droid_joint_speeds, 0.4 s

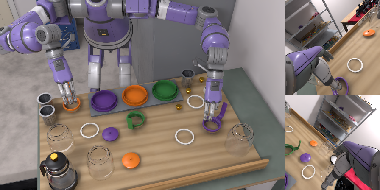R joints 114 36 -63 108 68 -87 41, 540 -60 277, 1 0 -100, 91 42 1, 96, tips 15 -12 123, 21 106 124, 4 106 125, -13 107 122. L joints 71 82 -37 90 84 -57 3, 524 485 163, 1 -2 -100, -100 4 -2, 85, tips 15 3 124, 24 -97 125, 6 -97 125, -10 -40 66. Torso joints 399. Base. Camera 1328 247 1125, -67 -2 -74, -3 100 0

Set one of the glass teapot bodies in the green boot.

[0.00, 0.00, 0.00, 0.00, 0.00, 0.00, 0.00, 0.00, 0.000, 0.000, 0.000, 0.000, 0.000, 0.000, 0.000, 0.000, 0.000, 0.000, 0.000, 0.000, 0.63, -0.60, 0.02, -0.92, -0.89, -0.48, 0.44, 0.12, 0.000, 0.000, 0.000, 0.000, 0.000, 0.000, 0.000, 0.000, 0.000, 0.000, 0.000, 0.000, 0.000, 0.000, 0.000, 0.000]
